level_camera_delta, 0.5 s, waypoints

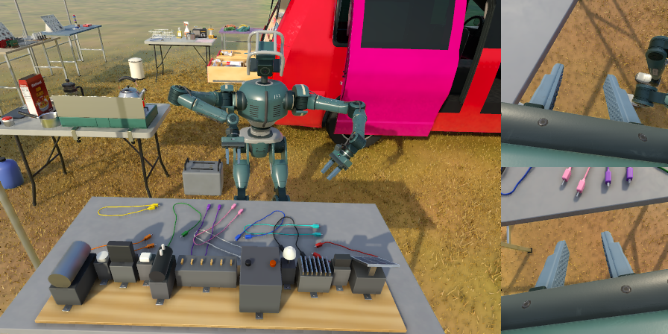R -68 750 1271, 4 77 -64, -100 0 -7, 42. L 388 791 1239, -62 77 -17, -27 0 96, 52. Base. Camera 894, 1 52 85, 100 -2 0

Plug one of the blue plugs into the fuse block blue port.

R500500499 L500500500500500500500 B558438490
